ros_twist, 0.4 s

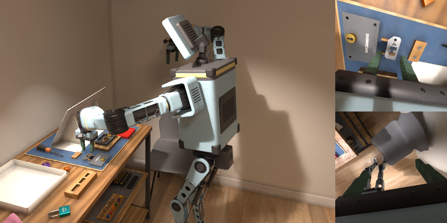R 436 -362 1260, 0 0 -100, 0 -100 0, 110. L 451 479 909, 1 0 -100, 96 27 1, 43. Base. Camera -604 1348 1728, 48 -78 -40, -84 -54 3

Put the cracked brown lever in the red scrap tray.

right_twist: {linear: {x: 0.000, y: 0.000, z: 0.000}, angular: {x: 0.00, y: 0.00, z: 0.00}}
right_gripper: {position: 0.110}
left_twist: {linear: {x: 0.020, y: -0.168, z: 0.073}, angular: {x: 0.00, y: 0.00, z: 0.00}}
left_gripper: {position: 0.043}
cmd_vel: {linear: {x: 0.000, y: 0.000}, angular: {z: 0.000}}
